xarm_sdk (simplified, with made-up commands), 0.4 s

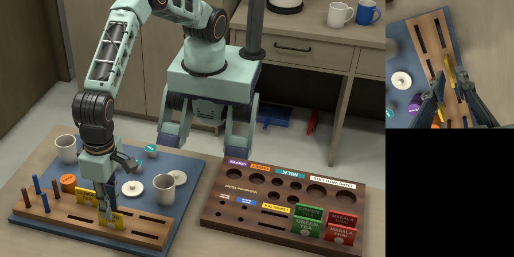R 658 -53 110, 0 1 -100, 100 0 0, 23. Base. Camera 1372 365 965, -76 -23 -61, -29 96 0
arm.set_servo_cartesian([658.4, -52.9, 110.4, 179.9, -0.6, 89.7])
arm.set_gripper_position(139)
base.move(0.0, 0.0, 0.0)

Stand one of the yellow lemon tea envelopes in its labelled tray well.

arm.set_servo_cartesian([658.2, -53.1, 86.0, 179.9, -0.6, 89.7])
